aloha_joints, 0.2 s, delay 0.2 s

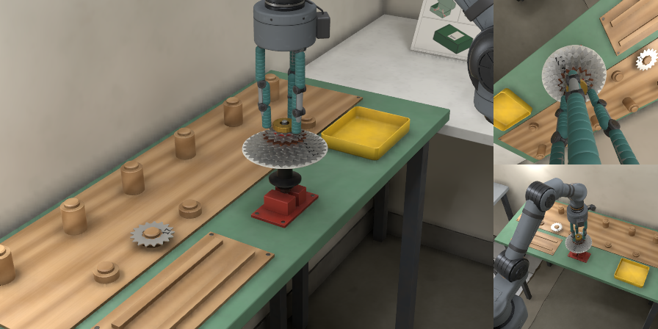R joints 1 12 39 90 -15 59 142, 619 -95 171, 0 1 -100, -14 99 1, 46. Torso joints 865. Base. Camera -37 982 775, 50 -72 -48, -83 -55 -3
[0.026, 0.202, 0.689, 1.566, -0.267, 1.036, 2.487, 0.36, 0.865, 0.000, 0.000, 0.000]

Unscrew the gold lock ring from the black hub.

[0.018, 0.207, 0.687, 1.568, -0.275, 1.030, 2.524, 0.27, 0.865, 0.000, 0.000, 0.000]
